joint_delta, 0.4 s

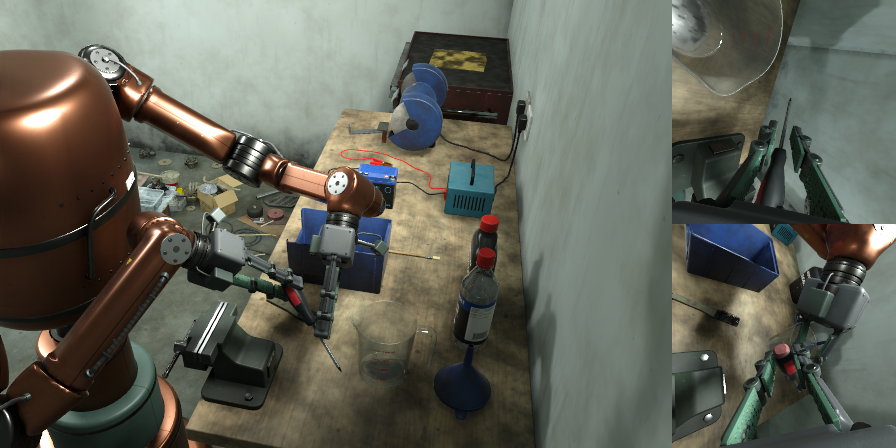R joints 34 42 -25 126 -140 75 -47, 554 -71 233, 68 40 -61, 65 6 76, 28. L joints 54 17 -29 60 -97 75 32, 634 -108 185, -1 -76 -65, 6 -65 76, 23. Torso joints 539. Camera 802 -839 951, -16 80 -58, 98 21 2

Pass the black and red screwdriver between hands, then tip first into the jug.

R503500501502501504502472 L481572532562529545499537
